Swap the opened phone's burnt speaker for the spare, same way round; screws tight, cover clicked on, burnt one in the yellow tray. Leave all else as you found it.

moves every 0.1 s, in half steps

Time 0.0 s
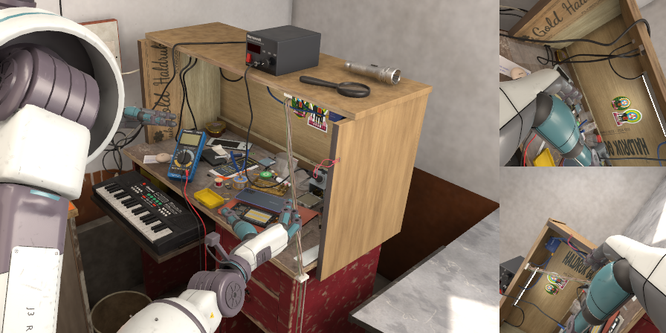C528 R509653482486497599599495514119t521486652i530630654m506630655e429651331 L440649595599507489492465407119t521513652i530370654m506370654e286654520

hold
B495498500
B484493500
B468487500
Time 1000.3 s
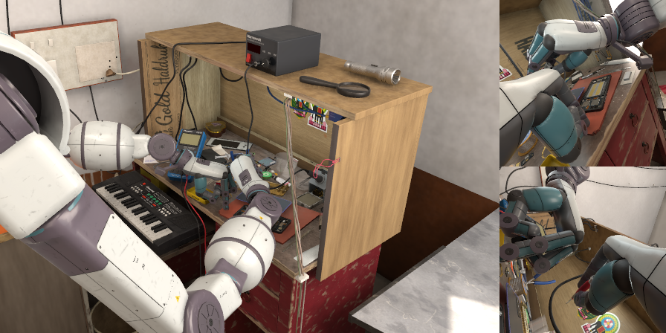C528 R509676575532529590441431543000t522543653i524570655m509556579e474666409 L486703563536593487407536502000t530446600i526441654m508446593e332647554

Li499500500
L501498502i500499500
Li500499500
hold
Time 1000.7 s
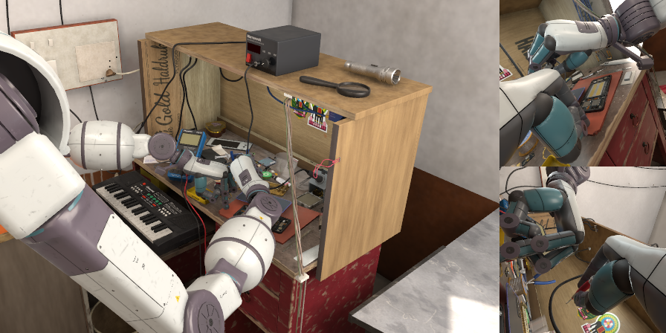C528 R509676575532529590441431543000t522543653i524570655m509556579e474666409 L486703563536593487407536502000t530446600i526441653m508446593e332647554

hold
hold
hold
hold
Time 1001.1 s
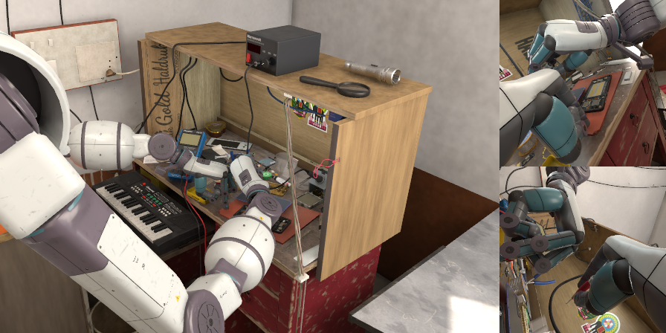C528 R509676575532529590441431543000t522543653i524570655m509556579e474666409 L486703563536593487407536502000t530446600i526441653m508446593e332647554

hold
hold
hold
hold
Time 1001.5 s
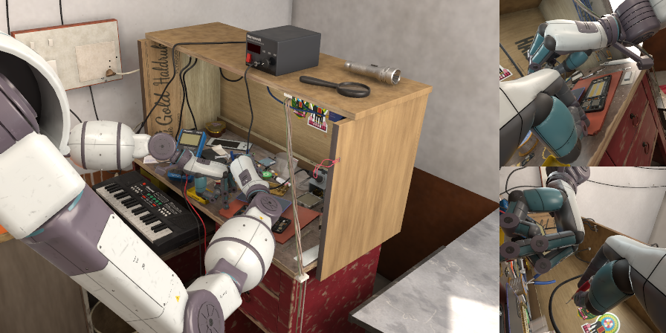C528 R509676575532529590441431543000t522543653i524570655m509556579e474666409 L486703563536593487407536502000t530446600i526441653m508446593e332647554

hold
hold
hold
hold
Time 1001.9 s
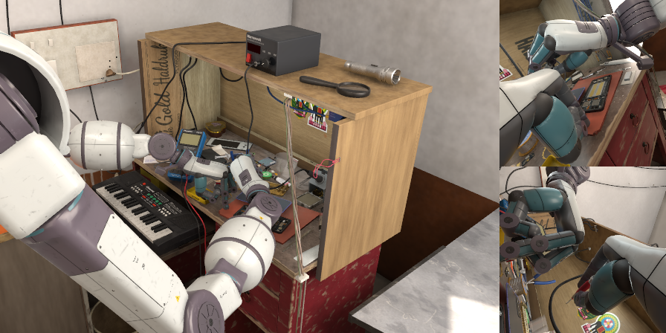C528 R509676575532529590441431543000t522543653i524570655m509556579e474666409 L486703563536593487407536502000t530446600i526441653m508446593e332647554

Rt501509497
hold
hold
hold
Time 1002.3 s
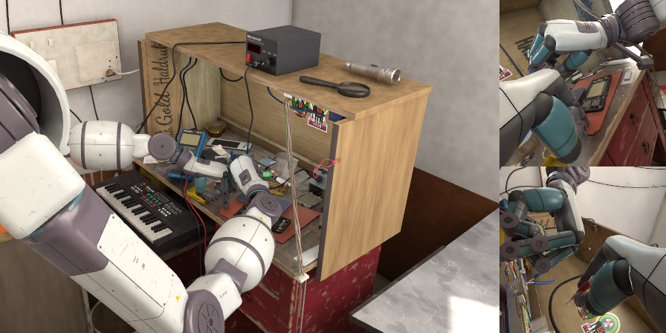C528 R509676575532529590441431543000t521543653i524570655m509556579e474666409 L486703563536593487407536502000t530446600i526441653m508446593e332647554

hold
hold
hold
hold
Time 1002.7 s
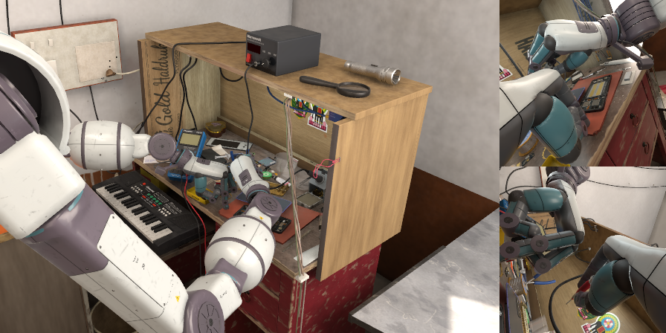C528 R509676575532529590441431543000t521543653i524570655m509556579e474666409 L486703563536593487407536502000t530446600i526441653m508446593e332647554

hold
hold
hold
hold
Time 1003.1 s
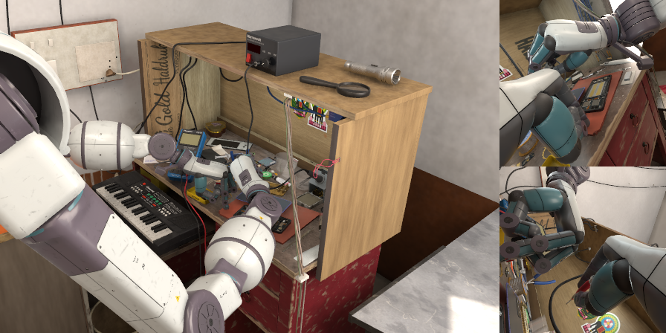C528 R509676575532529590441431543000t521543653i524570655m509556579e474666409 L486703563536593487407536502000t530446600i526441653m508446593e332647554

hold
hold
hold
hold
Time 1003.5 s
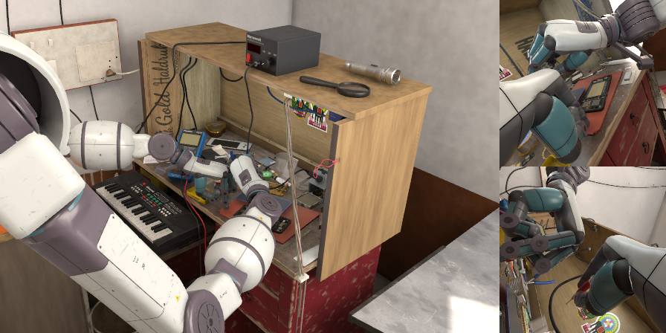C528 R509676575532529590441431543000t521543653i524570655m509556579e474666409 L486703563536593487407536502000t530446600i526441653m508446593e332647554

hold
hold
hold
hold
